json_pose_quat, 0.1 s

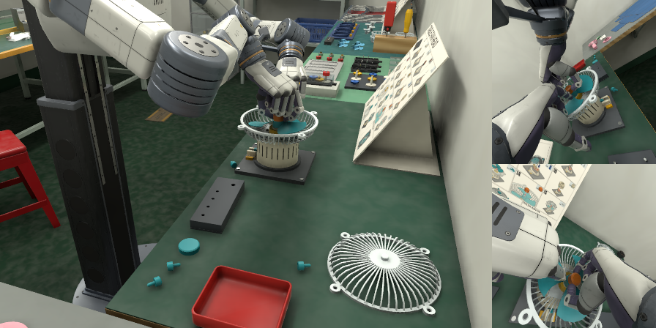R 430 -1 110, 2 0 -100, 97 -22 2, 12, tips 17 27 108, 18 64 109, 6 45 62, -10 43 56, -22 42 51. L 417 76 100, 8 -33 -94, -19 92 -34, 63, tips 15 6 125, 15 -101 125, 6 -44 74, -10 -40 66, -21 -39 60. Base. Camera 628 -820 459, -28 83 -48, 95 32 0
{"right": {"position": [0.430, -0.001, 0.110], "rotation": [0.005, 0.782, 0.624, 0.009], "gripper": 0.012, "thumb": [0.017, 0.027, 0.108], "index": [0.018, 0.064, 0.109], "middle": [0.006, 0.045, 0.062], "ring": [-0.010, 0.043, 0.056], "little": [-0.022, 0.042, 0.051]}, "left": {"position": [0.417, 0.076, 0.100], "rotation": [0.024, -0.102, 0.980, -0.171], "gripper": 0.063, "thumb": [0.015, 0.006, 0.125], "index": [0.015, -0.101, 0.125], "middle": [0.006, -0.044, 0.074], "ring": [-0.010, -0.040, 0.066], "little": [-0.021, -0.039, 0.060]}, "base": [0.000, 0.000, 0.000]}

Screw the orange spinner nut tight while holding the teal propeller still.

{"right": {"position": [0.433, -0.001, 0.109], "rotation": [0.004, 0.782, 0.623, 0.007], "gripper": 0.022, "thumb": [0.017, 0.020, 0.108], "index": [0.017, 0.071, 0.108], "middle": [0.006, 0.044, 0.068], "ring": [-0.010, 0.041, 0.060], "little": [-0.021, 0.040, 0.054]}, "left": {"position": [0.413, 0.079, 0.079], "rotation": [0.012, -0.096, 0.987, -0.130], "gripper": 0.048, "index": [0.020, -0.066, 0.127]}}
